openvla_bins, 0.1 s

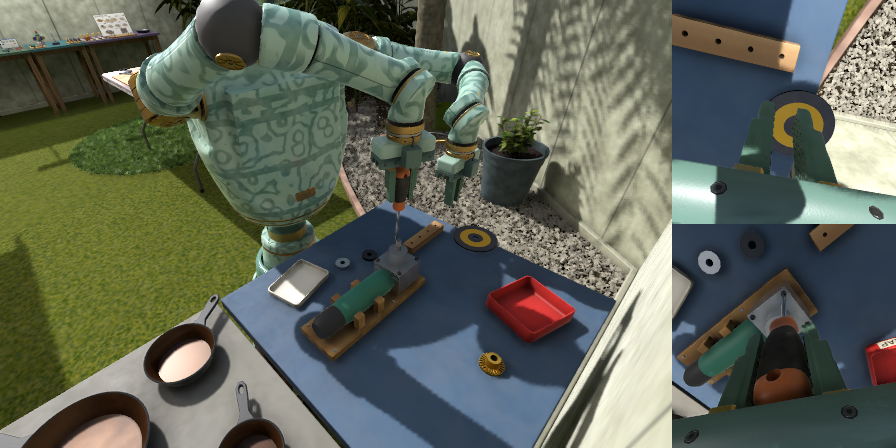R 130 -62 709, 4 82 58, 95 -21 22, 30. L 291 -65 873, 5 81 58, 74 -42 53, 17. Base. Camera 585, -5 -81 -58

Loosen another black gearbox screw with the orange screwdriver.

128 128 128 128 128 128 0 128 128 128 128 128 128 38 128 128 128
